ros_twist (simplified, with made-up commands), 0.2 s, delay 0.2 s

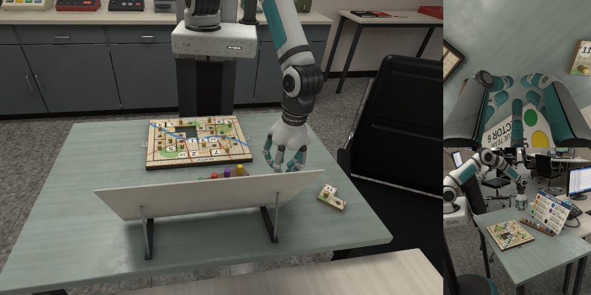R 625 294 74, 1 0 -100, 99 11 1, 31, tips 0 -23 146, 22 -7 147, 14 19 146, -13 19 147, -22 -7 147. Base. Camera 1196 141 568, -79 -3 -62, -7 100 4

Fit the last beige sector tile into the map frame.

twist: {linear: {x: 0.068, y: 0.175, z: -0.001}, angular: {x: 0.00, y: 0.01, z: 1.42}}
gripper: {position: 0.031}
thumb: {thumb_x: 0.000, thumb_y: 0.000, thumb_z: 0.000}
index: {index_x: 0.000, index_y: 0.000, index_z: 0.000}
middle: {middle_x: 0.000, middle_y: 0.000, middle_z: 0.000}
ring: {ring_x: 0.000, ring_y: 0.000, ring_z: 0.000}
little: {little_x: 0.000, little_y: 0.000, little_z: 0.000}
cmd_vel: {linear: {x: 0.000, y: 0.000}, angular: {z: 0.00}}
